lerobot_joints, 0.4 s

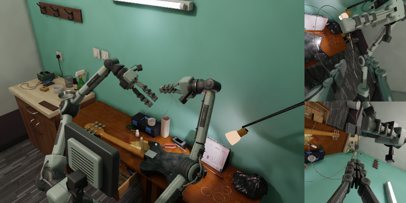R joints 111 12 -27 43 -73 100 -130, 583 -7 1318, -1 93 -37, -14 37 92, 0. L joints 125 33 -68 73 -46 82 56, 499 1 1293, 14 -83 -54, -20 -56 80, 50. Torso joints 236. Camera -167 -493 1788, 69 51 -52, 60 -80 3
{"right_j1.pos": 110.5, "right_j2.pos": 11.8, "right_j3.pos": -27.3, "right_j4.pos": 42.8, "right_j5.pos": -72.5, "right_j6.pos": 100.2, "right_j7.pos": -129.8, "right_grip.pos": 0, "left_j1.pos": 125.4, "left_j2.pos": 32.5, "left_j3.pos": -67.7, "left_j4.pos": 72.6, "left_j5.pos": -45.6, "left_j6.pos": 81.5, "left_j7.pos": 56.5, "left_grip.pos": 43, "t1.pos": 235.6}

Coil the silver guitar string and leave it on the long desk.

{"right_j1.pos": 110.7, "right_j2.pos": 11.7, "right_j3.pos": -27.3, "right_j4.pos": 42.5, "right_j5.pos": -72.5, "right_j6.pos": 100.3, "right_j7.pos": -129.8, "right_grip.pos": 0, "left_j1.pos": 111.9, "left_j2.pos": 41.8, "left_j3.pos": -60.1, "left_j4.pos": 86.7, "left_j5.pos": -41.0, "left_j6.pos": 62.0, "left_j7.pos": 43.9, "left_grip.pos": 19, "t1.pos": 234.8}
